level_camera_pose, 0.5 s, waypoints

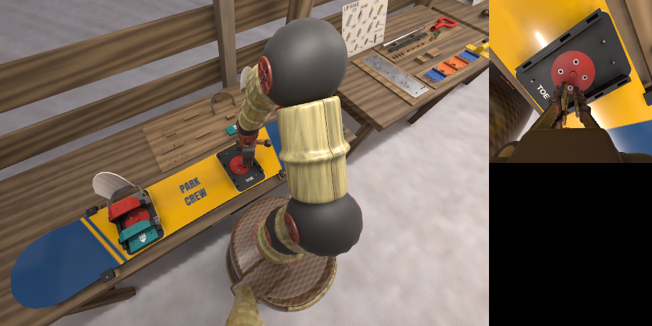R 15 804 436, 0 100 0, -3 0 100, 10. Base. Camera 867, 0 88 48, 100 0 0
R504701359500600500497500600010 B500500500

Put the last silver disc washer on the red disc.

R504702359500600500497500600000
